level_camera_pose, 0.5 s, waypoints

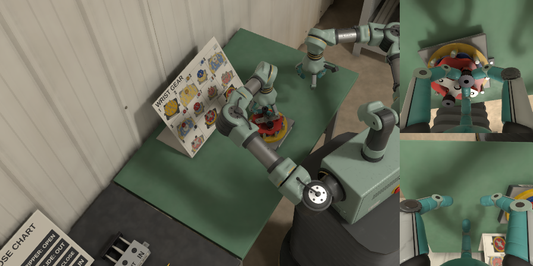R 298 1551 1283, 0 100 0, -89 0 -45, 56, tips 0 -35 137, 31 18 137, -31 18 137. L 99 1594 1169, 0 100 0, 31 0 95, 21, tips 0 19 131, 16 -9 130, -16 -10 130. Base. Camera 1676, -9 82 56, 99 11 0
R575888571500600500411500455056t500500500i500500500m500500500 L525898542500600500531500595021t500500500i500500500m500500500 B500500500

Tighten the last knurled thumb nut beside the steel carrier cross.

R575888571500600500411500455055 L525898542500600500600500497006t500488492i485509488m516510487
